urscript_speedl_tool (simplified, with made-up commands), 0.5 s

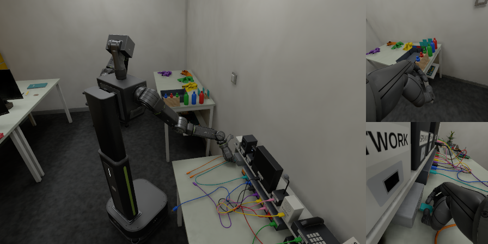R 361 962 1014, 49 87 4, 5 1 -100, 4, tips 11 28 90, 15 51 92, 5 38 52, -8 36 47, -19 35 43. L -369 719 1596, 41 87 -28, -56 -1 -83, 4, tips 15 -27 91, 15 -51 92, 6 -36 62, -8 -34 56, -18 -33 50. Base. Camera 980, 0 53 85, 100 -1 0

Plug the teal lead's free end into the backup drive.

right: speedl(in_tool([-0.002, 0.002, 0.000, 0.00, 0.00, 0.00]), a=5)
right: rq_move(255)
right: set_thumb([0.000, 0.000, 0.000])
right: set_index([0.000, 0.000, 0.000])
right: set_middle([0.000, 0.000, 0.000])
right: set_ring([0.000, 0.000, 0.000])
right: set_little([0.000, 0.000, 0.000])
left: speedl(in_tool([0.001, 0.000, 0.000, 0.00, 0.00, 0.00]), a=5)
left: rq_move(243)
left: set_thumb([0.000, 0.000, 0.000])
left: set_index([0.000, 0.000, 0.000])
left: set_middle([0.000, 0.000, 0.000])
left: set_ring([0.000, 0.000, 0.000])
left: set_little([0.000, 0.000, 0.000])
set_base([0.000, 0.000, 0.000])
